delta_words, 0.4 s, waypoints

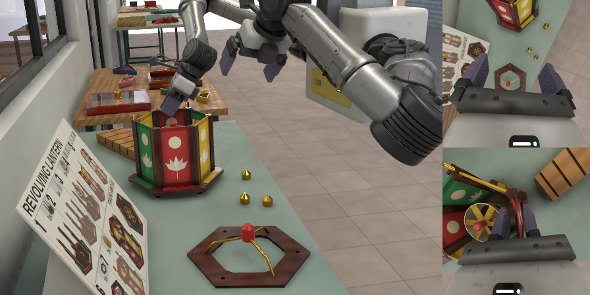R -161 365 1321, -55 83 -8, -14 0 99, 27. L 48 201 1016, -39 81 43, 90 24 35, 94. Base. Camera 548, -1 35 94, 100 3 0

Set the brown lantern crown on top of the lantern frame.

R right 2 up 67 away 10 L left 1 down 36 near 73 tipaway 2 ccw 24 tipright 3 close 48 B499500500
